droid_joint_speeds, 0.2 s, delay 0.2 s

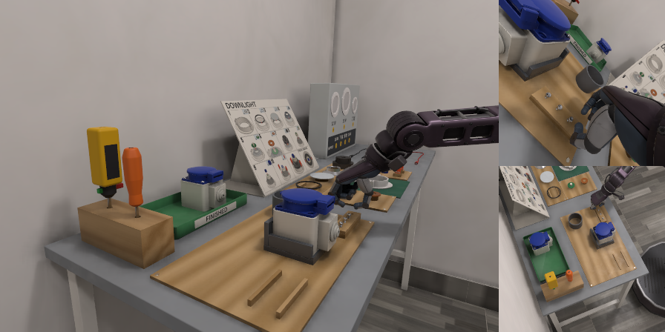R joints 88 57 -94 105 67 -52 28, 542 -184 34, 3 -6 -100, 89 45 0, 8, tips 14 24 90, 15 54 91, 5 36 62, -8 33 55, -18 33 50. Torso joints 545. Base. Camera 131 372 283, 80 -56 -23, -57 -82 0

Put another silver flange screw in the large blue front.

[-0.07, -0.02, -0.02, 0.07, -0.15, 0.02, 0.14, 0.90, 0.000, 0.000, 0.000, 0.000, 0.000, 0.000, 0.000, 0.000, 0.000, 0.000, 0.000, 0.000, 0.000, 0.000, 0.000, 0.000, 0.000, 0.000, 0.00]
